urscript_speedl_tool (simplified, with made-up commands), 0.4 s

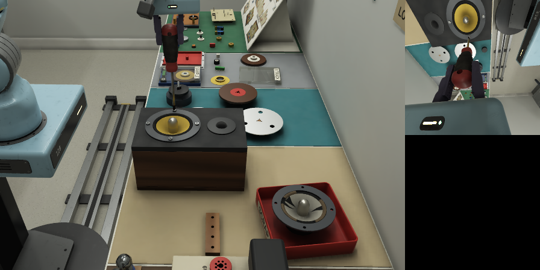R -84 332 777, 1 100 -5, -100 1 -6, 31. Base. Camera 641, 0 60 80, 100 1 0

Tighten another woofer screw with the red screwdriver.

speedl(in_tool([-0.027, -0.003, -0.001, -0.07, 0.00, 1.74]), a=5)
rq_move(255)
set_base([0.000, 0.000, 0.000])
